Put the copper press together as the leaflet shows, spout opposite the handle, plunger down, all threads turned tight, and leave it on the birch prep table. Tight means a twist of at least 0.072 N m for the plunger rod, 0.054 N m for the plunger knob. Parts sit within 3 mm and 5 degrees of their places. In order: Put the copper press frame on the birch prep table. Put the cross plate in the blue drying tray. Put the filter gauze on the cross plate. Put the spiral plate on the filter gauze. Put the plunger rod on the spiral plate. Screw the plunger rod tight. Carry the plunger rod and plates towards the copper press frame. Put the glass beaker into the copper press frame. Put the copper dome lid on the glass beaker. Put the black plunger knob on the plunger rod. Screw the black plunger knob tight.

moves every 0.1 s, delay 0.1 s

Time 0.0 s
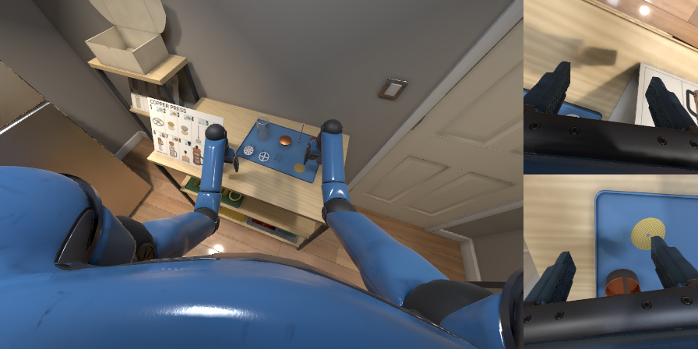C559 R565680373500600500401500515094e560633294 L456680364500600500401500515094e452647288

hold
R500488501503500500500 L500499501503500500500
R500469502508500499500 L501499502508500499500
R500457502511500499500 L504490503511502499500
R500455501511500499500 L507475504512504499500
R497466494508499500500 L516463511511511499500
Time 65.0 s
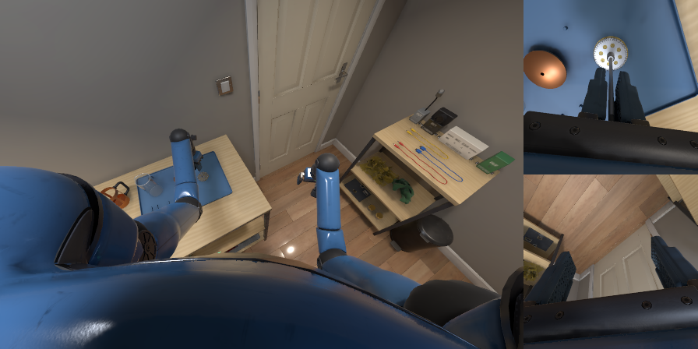C559 R555683348499598520400498507094e557651260 L414695372500600500600500495015e438642296

L500500500500489500500
L500500500500498500500
hold
hold
L500500499500504500500
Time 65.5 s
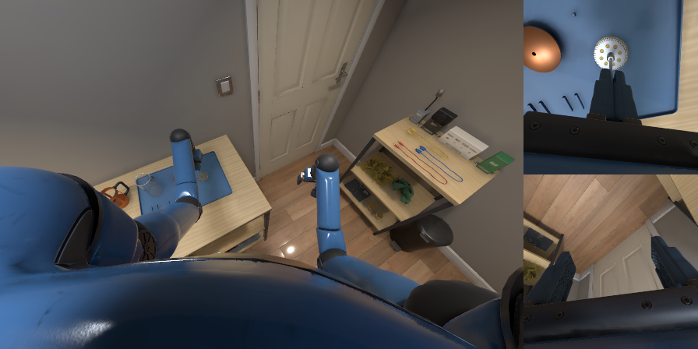C559 R555683348499598520400498507094e557651260 L414695372500600500600500505005e438642296

L500501500500525500500
L500503500500547500500
L500503500500556500500
L500503500500558500500
L500504500500559500500
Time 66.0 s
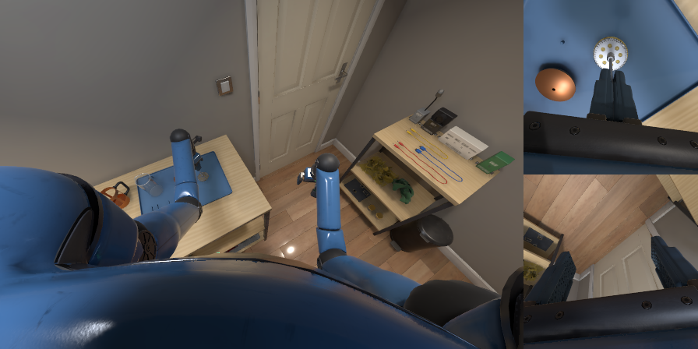C559 R555683348499598521400498507094e557651260 L414695373500600500573500431004e437642296

L500504500500559500500
L500504500500559500500
L500504500500559500500
L500504500500559500500
L500504500500559500500
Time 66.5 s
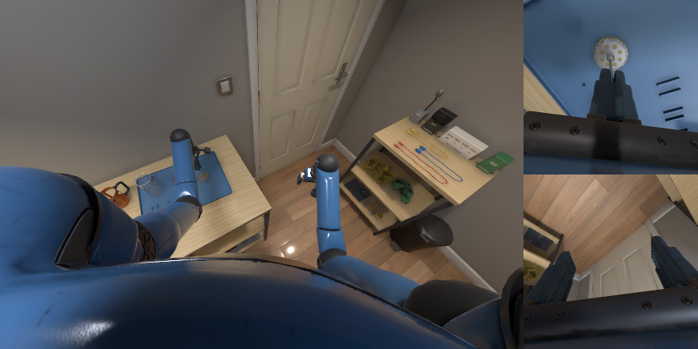C559 R555683348499598521400498507094e557651260 L414695373500600500470500405004e437642297

L500504500500559500500
L500504499500559500500
L500504499501559500500
L500504500500559500500
L500504500500558500500
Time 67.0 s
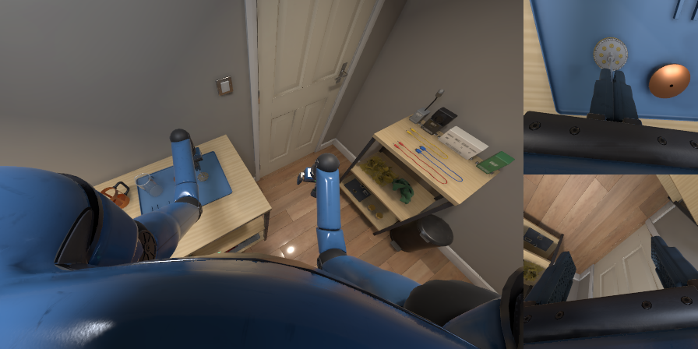C559 R555683348499598521400498507094e557651260 L414695373500600500401500485004e437642297

L500504499500558500500
L500504499501559500500
L500504500500559500500
L500504500500559500500
L500504499500559500500
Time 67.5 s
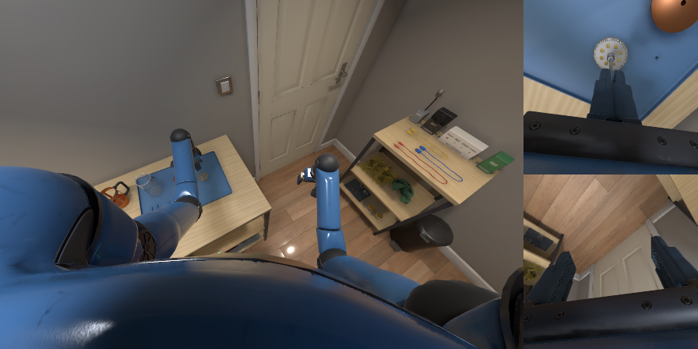C559 R555683348499598521400498507094e557651260 L414695373500600500443500582004e437642297

L500504500500559500500
L500504500500558500500
L500504499500559500500
L499504500500559500500
L499504500500559500500
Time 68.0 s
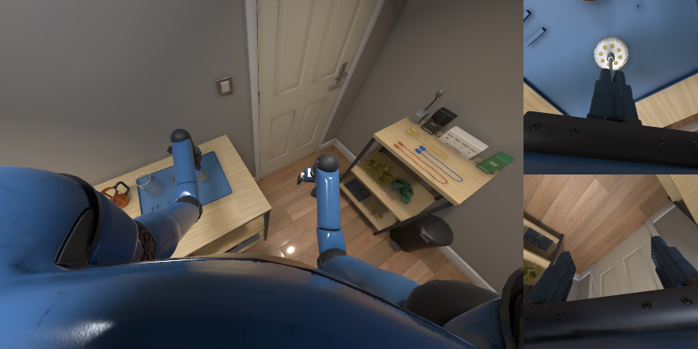C559 R555683348499598521400498507094e557651260 L414695373500600500548500588004e437642297

L500504500500555500500
L500504500500534500500
hold
hold
hold
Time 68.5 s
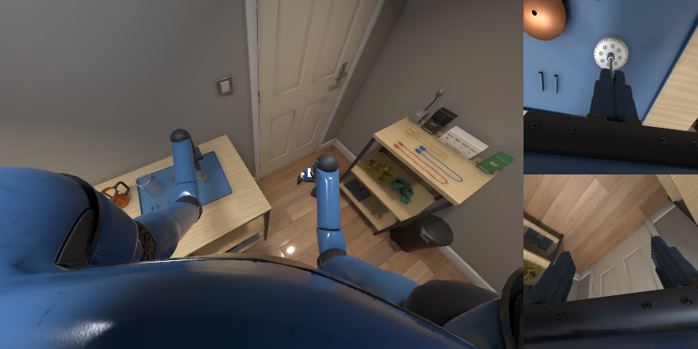C559 R555683348499598521400498507094e557651260 L414695373500600500586500552004e437642296

L500504500500500500511
hold
hold
hold
L500499500500487500500
L500496499500463500500
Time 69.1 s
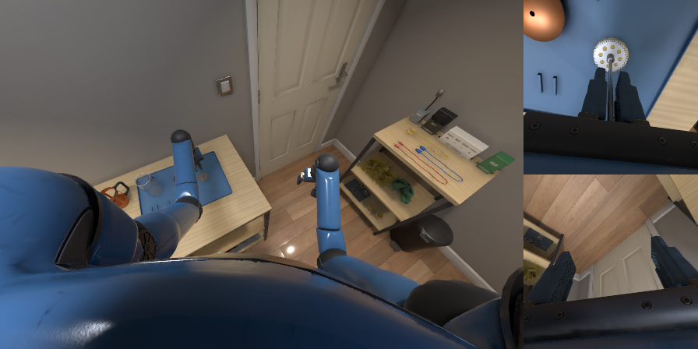C559 R555683348499598520400498507094e557651260 L415696372500600500581500558015e438642296

L500495499500447500500
L500497499500443500500
L500500500500442500500
L500501500500441500500
L500500500500442500500
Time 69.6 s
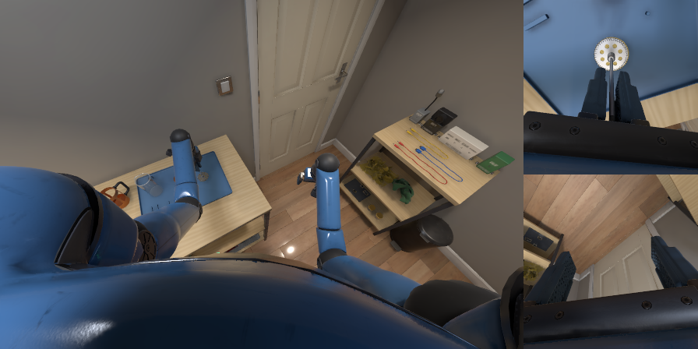C559 R555683348499598520400498507094e557651260 L414695372500600500488500599015e438642296

L500500500500442500500
L500500500500442500500
L500499500500442500500
L500499499500442500500
L500500499500442499500
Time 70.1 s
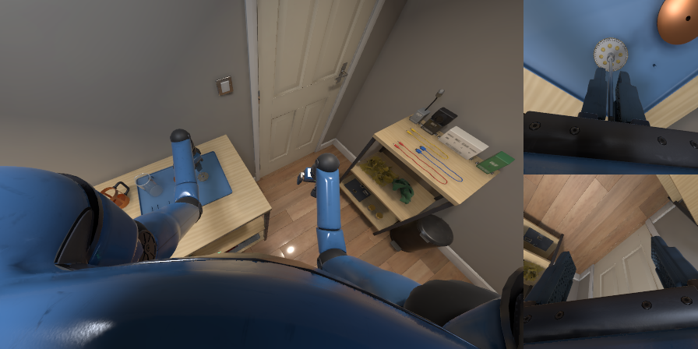C559 R555683348499598520400498507094e557651260 L414695372500600500406500534015e438642296

L500500500500441499500
L500500500500441500500
L500500500500442500500
L500500500500442500500
L500499500500442500500
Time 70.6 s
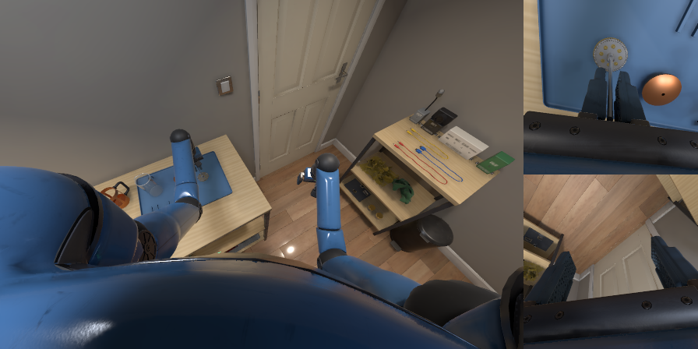C559 R555683348499598520400498507094e557651260 L414695372500600500429500430015e438642296

L500499500500442500500
L500500499500442500500
L500500499500442500500
L500500500500442499500
L500500500500442499500
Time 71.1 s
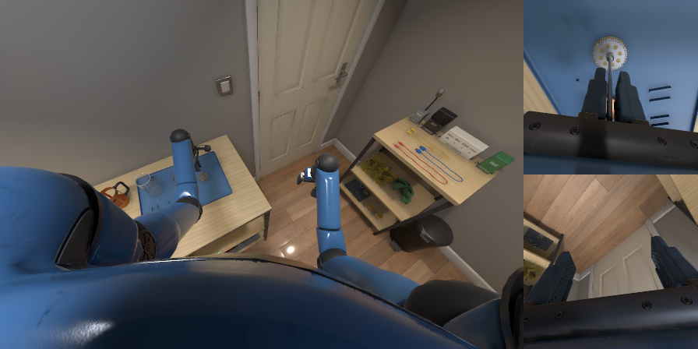C559 R555683348499598520400498507094e557651260 L414695372500600500531500405015e438642296

L500500500500441500500
L500500500500441500500
L500499500500442500500
L500499499500442500500
L500500500500455500485
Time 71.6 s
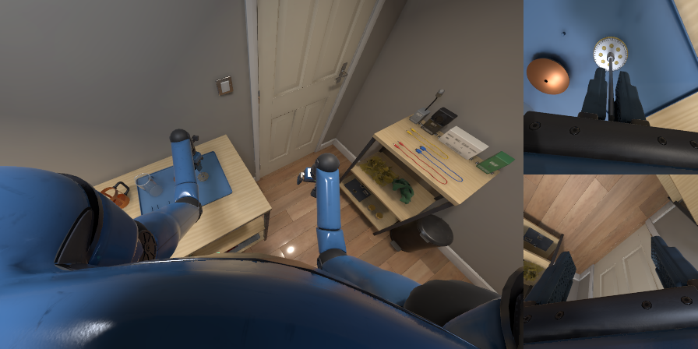C559 R555683348499598520400498507094e557651260 L414695372500600500599500486015e438642296

L500500500500479500500
hold
hold
hold
hold
L500501500500513500500
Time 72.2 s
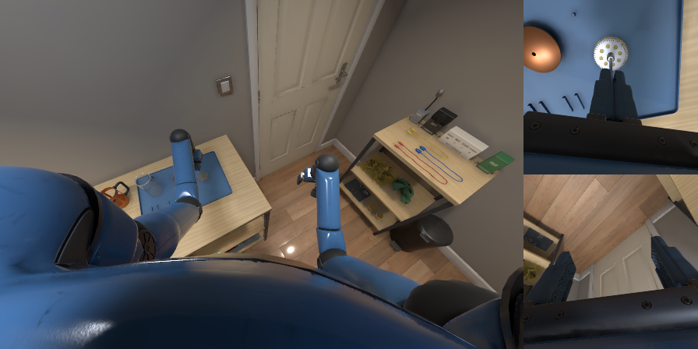C559 R555683348499598520400498507094e557651260 L414695372500600500600500505005e438642296

L500503500500537500500
L500504499500553500500
L500504499500558500500
L500504500500559500500
L500504500500559500500
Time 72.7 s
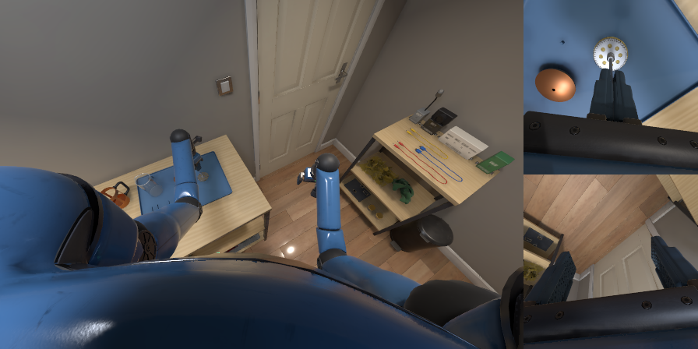C559 R555683348499598521400498507094e557651260 L414695373500600501572500431004e437642296

L500504499500559500500
L500504499500559500500
L500504499500559500500
L500504499500558500500
L500504499500559500500
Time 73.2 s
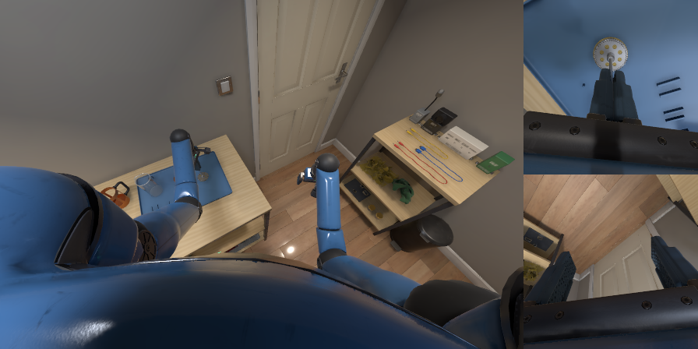C559 R555683348499598521400498507094e557651260 L414695373500600500470500405004e437642296

L500504499500559500500
L500504500500559500500
L500504500500559500500
L500504499500559500500
L500504499500558500500
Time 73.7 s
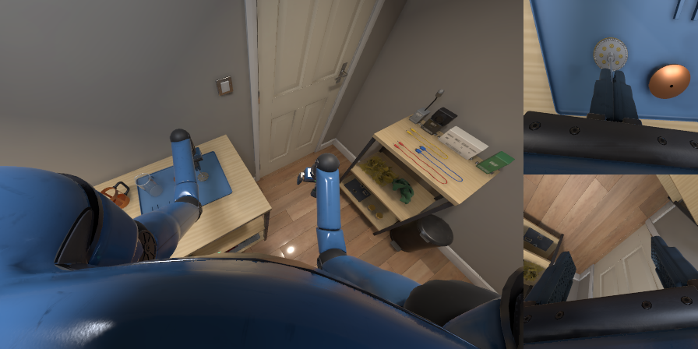C559 R555683348499598521400498507094e557651260 L414695373500600500401500485004e437642297

L500504499500559500500
L500504499500559500500
L500504499500559500500
L500504499500559500500
L500504499500559500500
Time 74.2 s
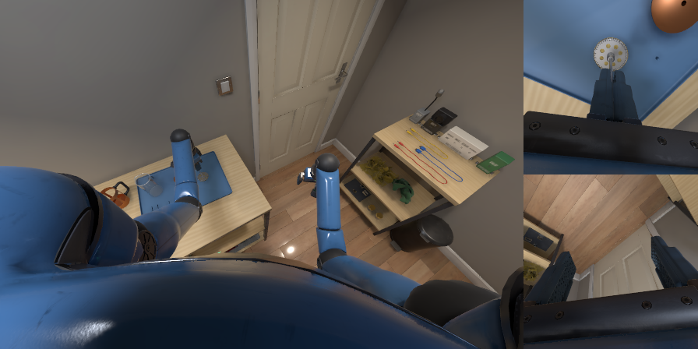C559 R555683348499598521400498507094e557651260 L414695373500600500443500582004e437642296

L500504499500559500500
L500504499500559500500
L500504499500559500500
L500505499500559500500
L500505499500559500500
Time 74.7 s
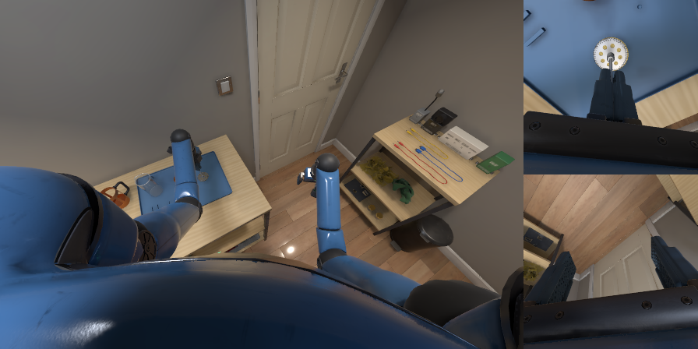C559 R555683348499598521400498507094e557651260 L414695373500600500548500587004e438642296

L500505500500545500500
L500504500500522500500
hold
hold
L500504499500500500511
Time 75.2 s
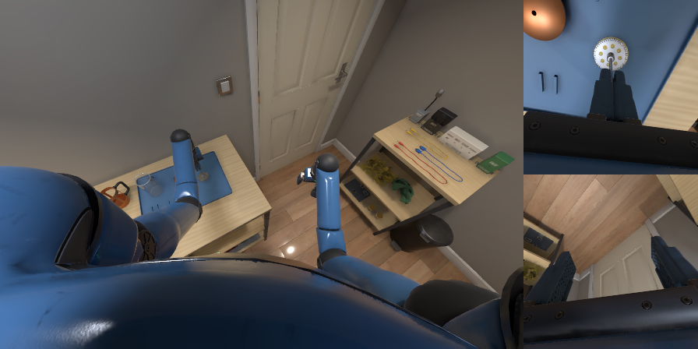C559 R555683348499598521400498507094e557651260 L414695373500600500586500551004e438642296

hold
hold
L499502501
L500500500500496500500
L500497500500475500500
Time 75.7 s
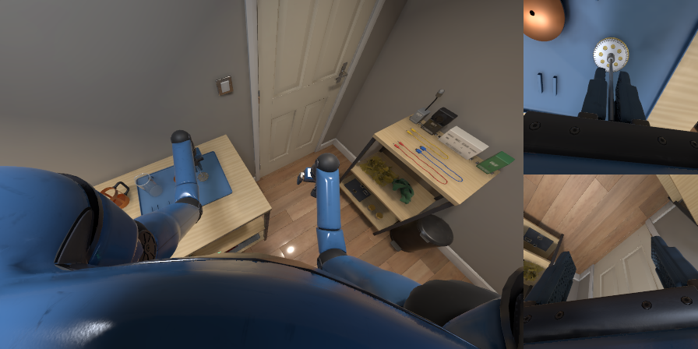C559 R555683348499598520400498507094e557651260 L414697372500600500585500552015e438642295

L500495500500454500500
L500497500500445500500
L500499500500443500500
L500500500500442500500
L500500500500442500500
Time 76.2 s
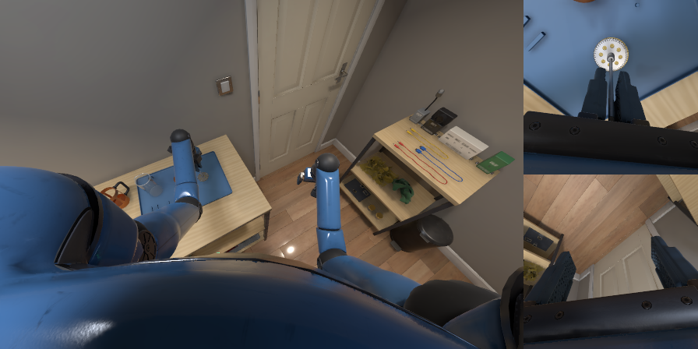C559 R555683348499598520400498507094e557651260 L414696372500600500512500599015e438642296

L500500499500442500500
L500500499500442500500
L500500500500443500500
L500500500500443499500
L500499500500442499500
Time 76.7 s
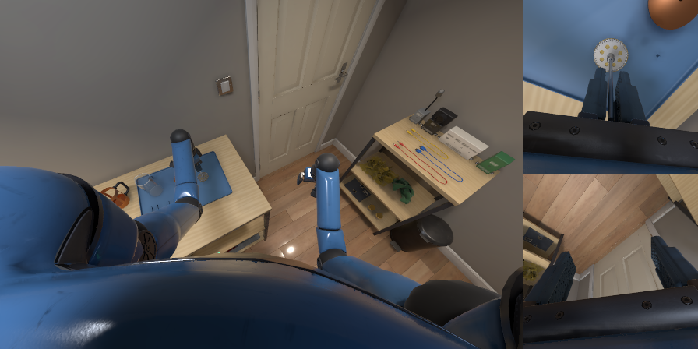C559 R555683348499598520400498507094e557651260 L414696372500600500417500555015e438642296

L500499500500442500500
L500500500500443500500
L500500499500443500500
L500500499500442500500
L500500500500442500500
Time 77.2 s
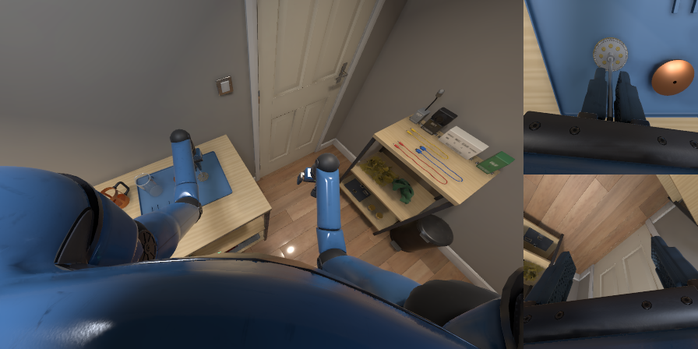C559 R555683348499598520400498507094e557651260 L414696372500600500413500450015e438642296

L500500500500442499500
L500499500500443499500
L500500500500443500500
L500500500500442500500
L500500499500442500500
